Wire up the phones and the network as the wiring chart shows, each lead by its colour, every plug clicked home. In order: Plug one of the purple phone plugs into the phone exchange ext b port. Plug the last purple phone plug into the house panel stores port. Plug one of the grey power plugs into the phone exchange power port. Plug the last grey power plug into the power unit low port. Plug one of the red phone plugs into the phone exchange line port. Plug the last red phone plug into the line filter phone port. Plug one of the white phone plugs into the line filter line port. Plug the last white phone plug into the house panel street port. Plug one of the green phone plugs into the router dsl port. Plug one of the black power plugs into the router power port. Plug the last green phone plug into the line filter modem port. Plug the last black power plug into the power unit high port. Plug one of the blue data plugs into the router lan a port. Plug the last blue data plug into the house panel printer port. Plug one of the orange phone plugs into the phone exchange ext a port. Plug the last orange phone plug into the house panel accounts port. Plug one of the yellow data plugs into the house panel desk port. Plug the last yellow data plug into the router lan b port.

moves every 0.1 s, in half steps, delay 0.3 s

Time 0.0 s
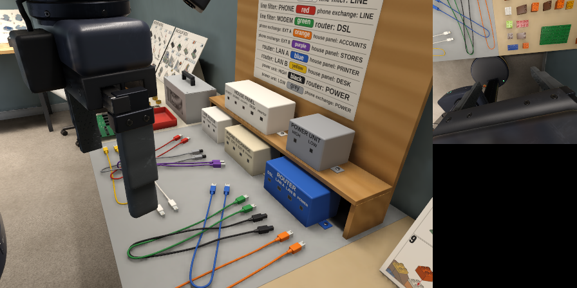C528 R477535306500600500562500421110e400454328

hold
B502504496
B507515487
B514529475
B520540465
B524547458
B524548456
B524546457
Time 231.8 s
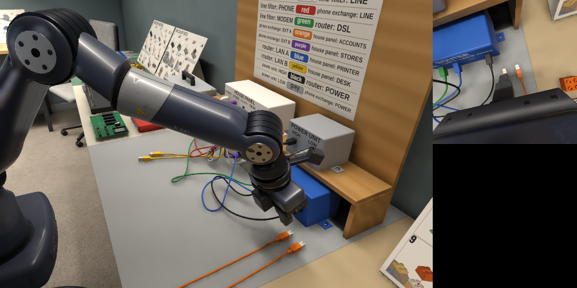C528 R537607368533593518548500412000e443518363

R498512499
hold
hold
hold
hold
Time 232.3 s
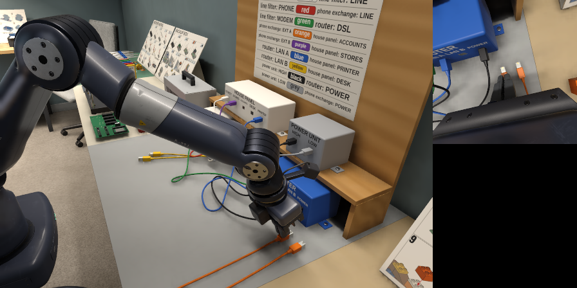C528 R537613367533593518548500412008e444520363

hold
R498504499
R498510499
R498512499
R500510500
hold
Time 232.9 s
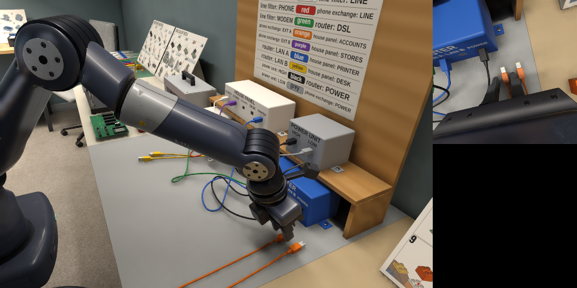C528 R537614367533593518548500412025e445520363

hold
R498498501500500500475
hold
R498500499
hold
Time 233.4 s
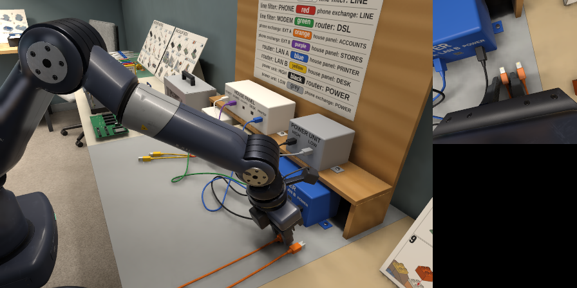C528 R537616367533593518548500412025e445521363

hold
hold
R494480500
R491460502
R488436505500502500500
R484424506500504500500
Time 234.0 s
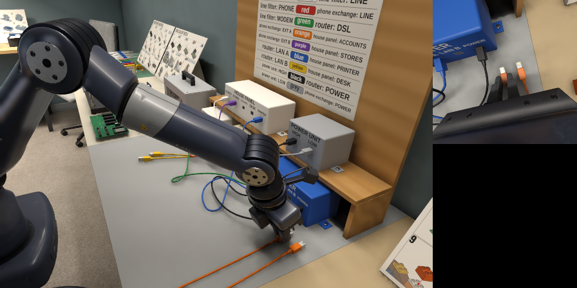C528 R537616367533593519548500412013e445521363

R483416508
R482416511500504500500
R477420520
R473424534500502500500
R467436555499502502500
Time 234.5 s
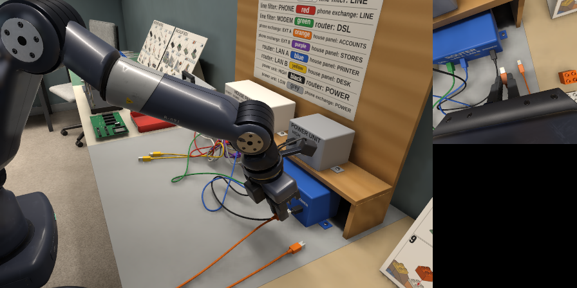C528 R533597369533593518546500411013e435511365

R462452570
R459468582
R457480587499500502500
R461486590
R460490592499500502500
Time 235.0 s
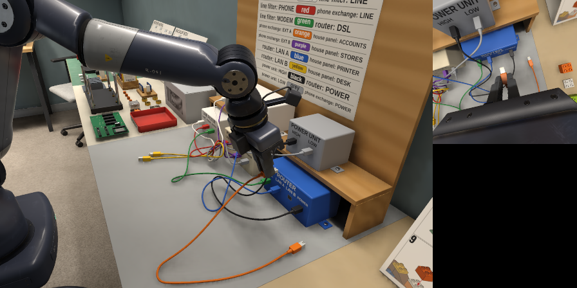C528 R526581380533593517545500410013e426504369

R461492589499500504500
R465492590499500504500
R468496586498500506500
R470500585498500506500
R475502584498500508500
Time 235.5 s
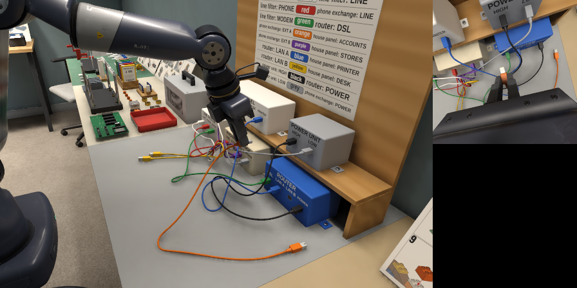C528 R514577407531594515544500410013e417500380

R478504581496500507500
R481508578496500507500
R483514576498500508500
R492526562498500508500
R501536544
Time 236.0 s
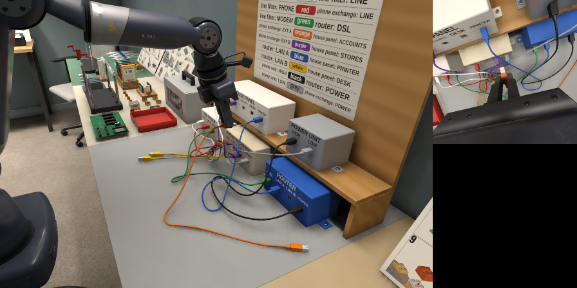C528 R507578431525596512544499410013e419503390

R507536527
R508530515
R505518506
hold
hold
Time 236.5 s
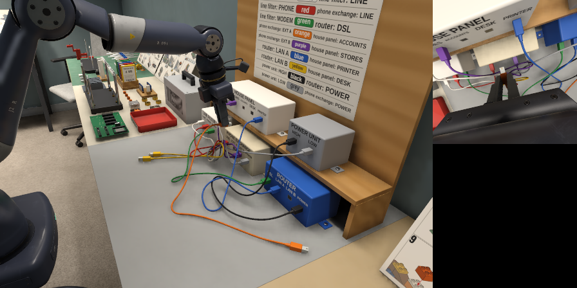C528 R506586444521597510544500410013e425509397

hold
R499500498499500502500
R501506498498500506500
R501508498496500507500
R501508498496500507500
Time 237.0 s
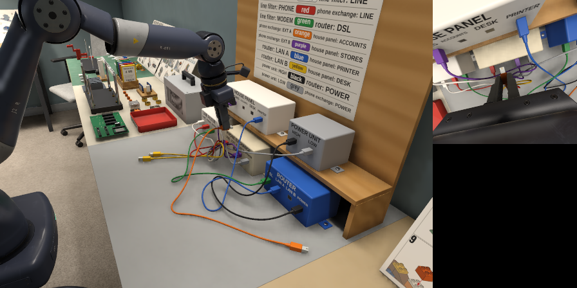C528 R507588445521597510544500410013e425509397

R500508500498500508500
R502510501498500508500
R501510498496500507500
R501510498496500505500
R500508500499500504500
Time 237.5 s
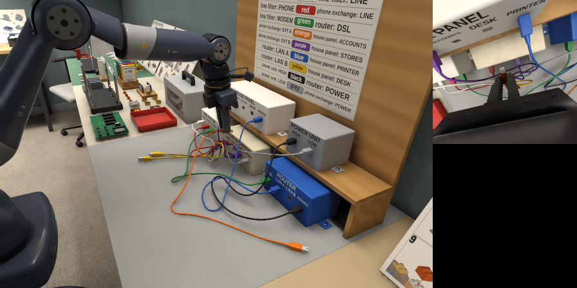C528 R507590445514599507544500410013e428512399

R500510500499500504500
R501510498
R499508498
R499508498
R499510498
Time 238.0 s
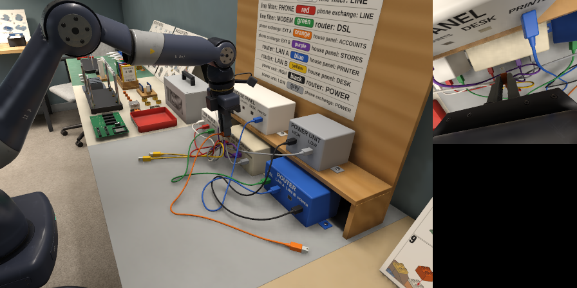C528 R508594445510599505544500410013e432516401

R499510498
R498510499
R498510499501500498500
R499510498
R499508498
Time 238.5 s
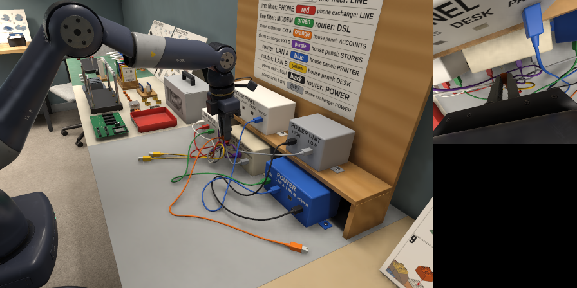C528 R508597445510599505544500410013e433517401

R499510498501500498500
R499510498
R499510498502500499500
R499510498503500497500
R499510498
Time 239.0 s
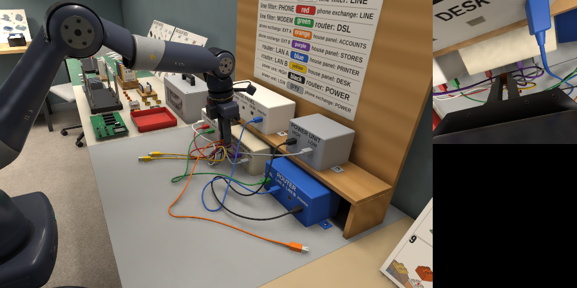C528 R508600445511599505544500410013e432517401

R498510499501500496500
R498510499502500492500
R499508498505500489500
R499508498506500487500
R497510497506500485500
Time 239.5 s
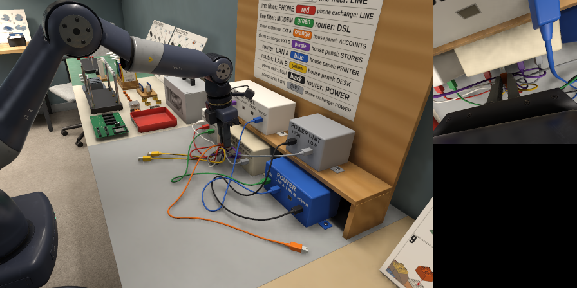C528 R508603445514599507544500410013e432516401

R497508497508500486500
R497508497508500486500
R499508498506500485500
R497508497506500485500
R496506499505498491500
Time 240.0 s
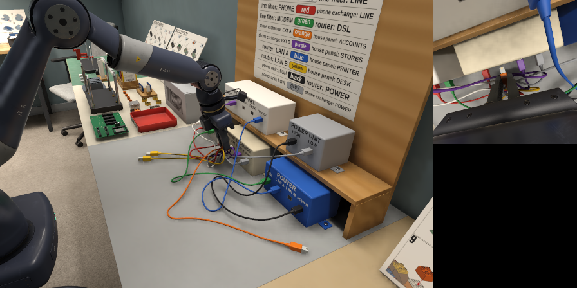C528 R507605445527595514544501410013e428512399

R498504499
R501502498500500500500
R499502498
hold
hold
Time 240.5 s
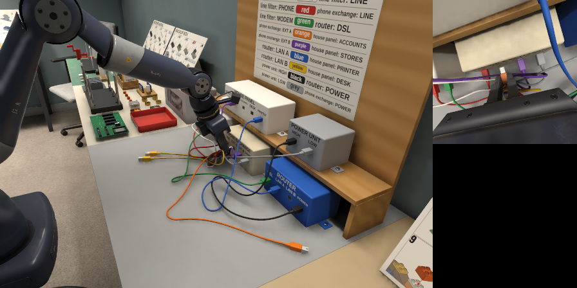C528 R507606445535592518545500411013e425509398

R502502501
R504504501
R506504502
R508502502
R510502503
R510502503
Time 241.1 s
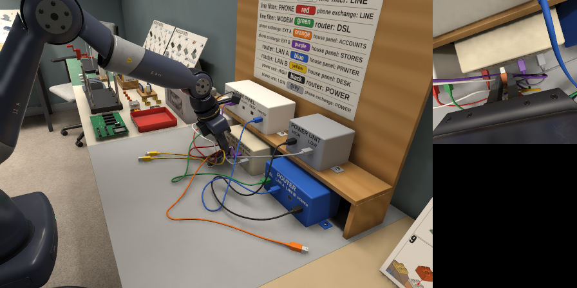C528 R508607445535592518545500410013e426510398

hold
R504500501
hold
hold
hold
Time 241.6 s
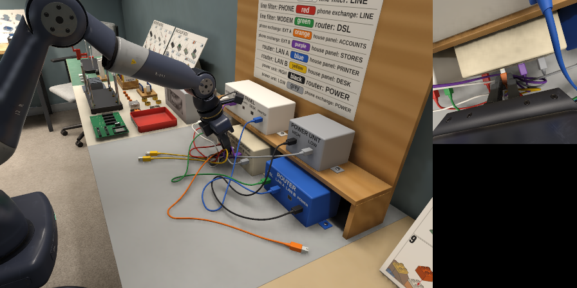C528 R509607446534592517544500410013e427511398

R506500502
R509500505
R511500505
R513500506
R515500506
R517500507
R519500508
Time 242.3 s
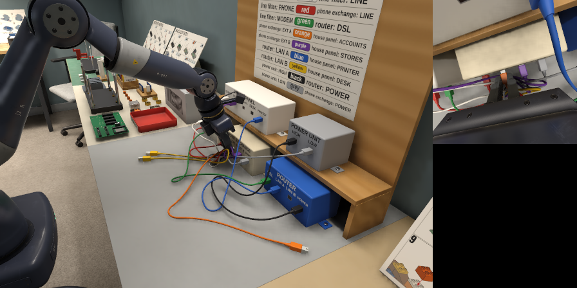C528 R510607446534592517544500410013e428512399

R519500508
R515500506
hold
hold
R513500506
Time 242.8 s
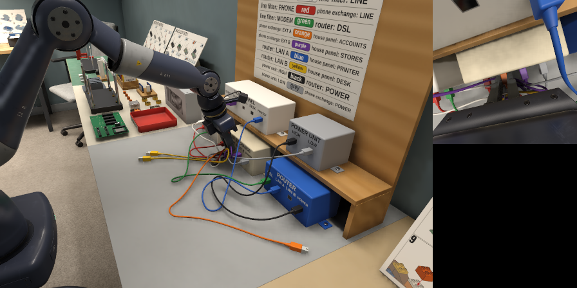C528 R512607447533593517545500410013e429513400

R509500505
R506500502
R502500501
R500500500
hold
hold
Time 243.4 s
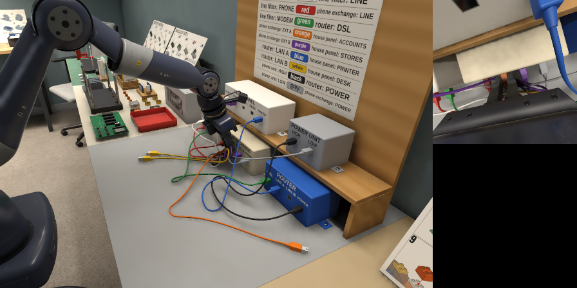C528 R512607447534593517545500410013e429513399

hold
hold
hold
hold
hold
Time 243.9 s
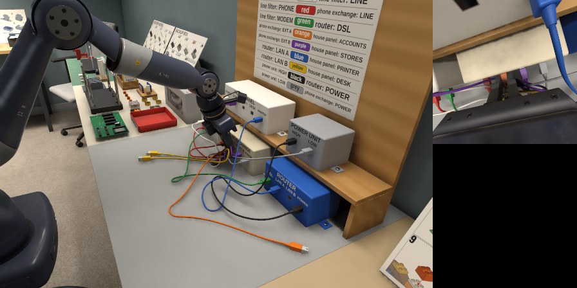C528 R511607447535592517544500410013e428512399

hold
hold
hold
hold
hold
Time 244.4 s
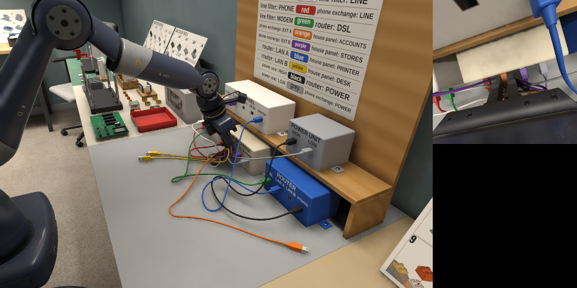C528 R511607447535592517544500410013e428512399

hold
hold
hold
hold
hold
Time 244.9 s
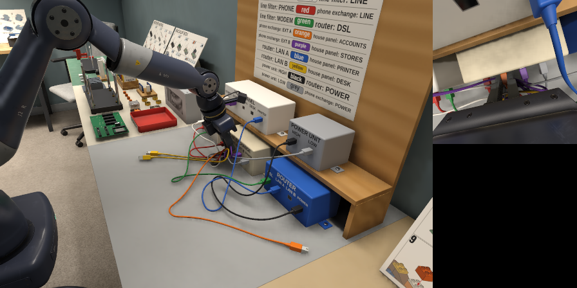C528 R511607447535592517544500410013e428512399

R498500499501500498512
hold
hold
hold
R496492499
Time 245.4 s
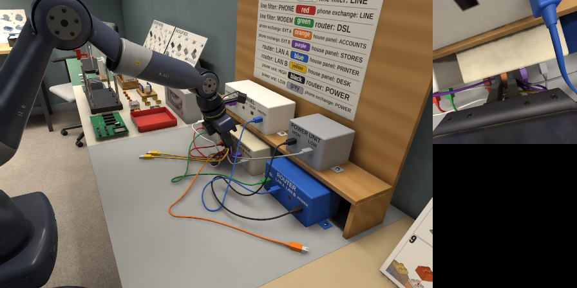C528 R511607447535592517544500410018e428512399

R491476495
R484456491
R475434478
R470420466499500502500
R470412454499502504500
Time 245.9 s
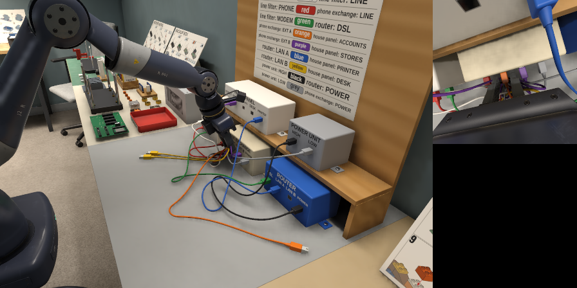C528 R511605447535592517544500410025e427511399

R480422442499504502500
R500442423499510502500
R519466408499514502500
R532482401500516500500
R536490400500518500500
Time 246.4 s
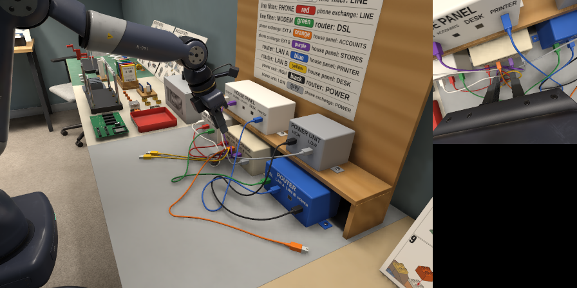C528 R504585437535592517543500410025e415501389

R540494399500518500500
R542498402500518500500
R544504402500520500500
R546510403498522499500
R547516405498524499500
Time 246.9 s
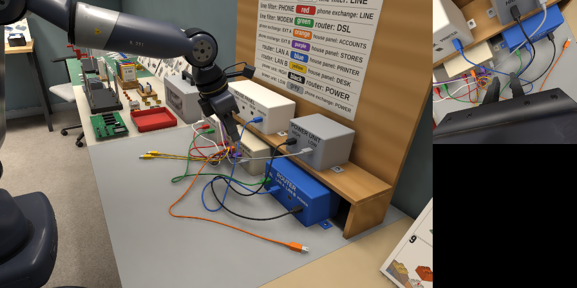C528 R513580411536593512529501404025e416500380

R548518408500526500500
R552524409500528500500
R553530413498528499500
R552536415498526499500
R548542424501524498500
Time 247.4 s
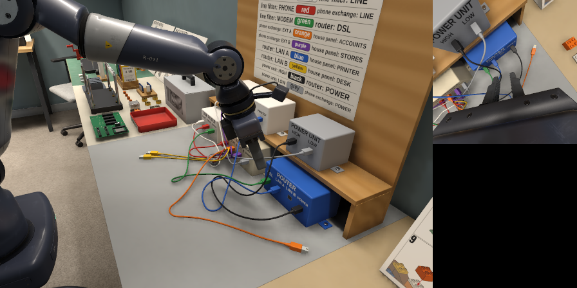C528 R527584382537593503505501400025e428506373

R542558437501518498500
R532564457498510499500
R518554476498504499500
R507536490
R501516496
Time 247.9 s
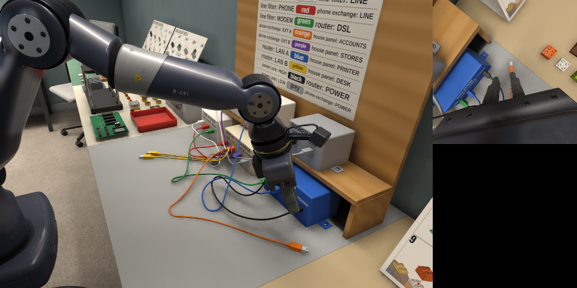C528 R541597362537593495485501401025e441516367

hold
R498498499
hold
R498500499500502500500
R498508499500508500500
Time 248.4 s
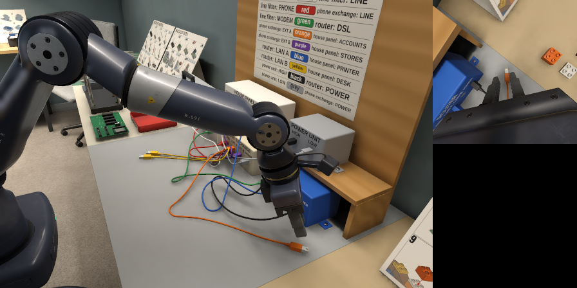C528 R543603360537593494484500401025e443519366

R496516501500514500500
R496524501500518500500
R496528501501518498500
R496532501501518498500
R496532501500516500500
R498530499
